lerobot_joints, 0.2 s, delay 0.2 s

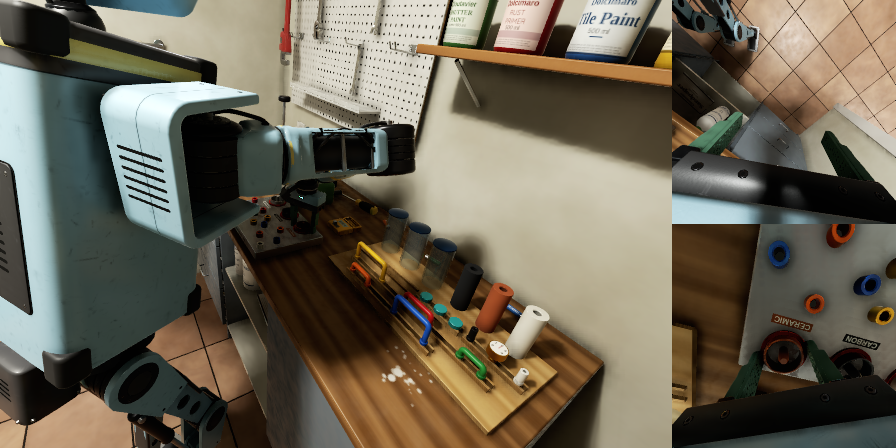R joints 102 36 -113 102 -96 67 -110, 445 -175 43, 1 1 -100, 6 100 1, 60. L joints -12 69 42 134 87 -115 32, 253 448 200, 0 -1 -100, 0 100 -1, 110. Torso joints 500. Base. Camera -287 -562 538, 81 31 -50, 42 -90 12
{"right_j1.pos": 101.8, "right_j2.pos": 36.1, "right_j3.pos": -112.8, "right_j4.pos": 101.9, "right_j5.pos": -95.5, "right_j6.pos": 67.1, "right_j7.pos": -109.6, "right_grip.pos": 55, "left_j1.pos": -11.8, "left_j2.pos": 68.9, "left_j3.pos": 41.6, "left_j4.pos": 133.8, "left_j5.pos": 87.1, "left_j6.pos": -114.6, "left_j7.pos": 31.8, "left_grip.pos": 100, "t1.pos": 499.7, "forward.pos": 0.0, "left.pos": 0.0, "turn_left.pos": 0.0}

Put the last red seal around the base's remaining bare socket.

{"right_j1.pos": 100.3, "right_j2.pos": 35.5, "right_j3.pos": -113.3, "right_j4.pos": 100.6, "right_j5.pos": -96.5, "right_j6.pos": 66.0, "right_j7.pos": -109.7, "right_grip.pos": 43, "left_j1.pos": -11.6, "left_j2.pos": 69.3, "left_j3.pos": 41.4, "left_j4.pos": 133.6, "left_j5.pos": 87.3, "left_j6.pos": -114.3, "left_j7.pos": 31.9, "left_grip.pos": 100, "t1.pos": 499.1, "forward.pos": -0.1, "left.pos": -0.1, "turn_left.pos": 0.0}
